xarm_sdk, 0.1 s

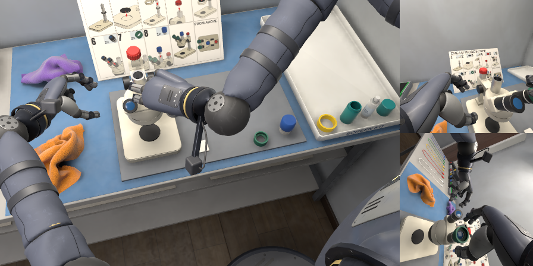R 541 73 1083, 54 -27 -80, 74 61 29, 60, tips 15 10 124, 23 85 126, 6 86 125, -10 40 66, -21 39 60. L 669 172 1035, -10 -65 -75, -89 40 -24, 56, tips 15 -11 124, 24 -82 126, 6 -83 126, -10 -40 66, -21 -39 60. Base. Camera 158 287 1671, 39 -34 -86, -63 -78 2
right.set_servo_cartesian([540.7, 72.6, 1083.2, 160.3, 31.7, 119.0])
right.set_gripper_position(535)
right.move_thumb(15.2, 9.8, 124.5)
right.move_index(23.5, 84.7, 125.6)
right.move_middle(6.2, 85.7, 125.3)
right.move_ring(-9.6, 40.3, 65.8)
right.move_little(-21.2, 39.2, 59.7)
left.set_servo_cartesian([669.1, 172.3, 1035.1, -162.6, -38.2, -125.3])
left.set_gripper_position(500)
left.move_thumb(15.0, -11.1, 124.3)
left.move_index(23.8, -82.2, 125.6)
left.move_middle(6.2, -82.8, 125.5)
left.move_ring(-9.9, -39.9, 65.8)
left.move_little(-21.2, -38.9, 59.5)
base.move(0.0, 0.0, 0.0)

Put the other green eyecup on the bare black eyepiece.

right.set_servo_cartesian([537.0, 74.1, 1088.0, 160.2, 31.7, 119.1])
right.set_gripper_position(528)
right.move_thumb(15.2, 9.7, 124.5)
right.move_index(23.5, 84.6, 125.7)
right.move_middle(6.2, 83.7, 125.3)
right.move_ring(-9.7, 41.1, 65.2)
right.move_little(-21.2, 38.6, 59.3)
left.set_servo_cartesian([669.0, 172.3, 1035.1, -162.6, -38.1, -125.3])
left.set_gripper_position(501)
left.move_thumb(15.2, -10.5, 124.4)
left.move_index(23.7, -82.8, 125.6)
left.move_middle(6.9, -82.7, 125.5)
left.move_ring(-9.9, -40.0, 65.9)
left.move_little(-21.1, -39.5, 58.8)
base.move(0.2, 0.0, 0.0)
